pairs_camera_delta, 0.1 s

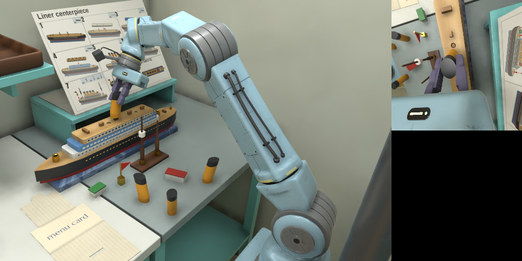R -226 -92 944, -40 92 2, -78 -35 52, 23. Camera 571, 6 -87 -49

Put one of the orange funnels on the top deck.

position x=+0 y=+3 z=+2 grip=-23
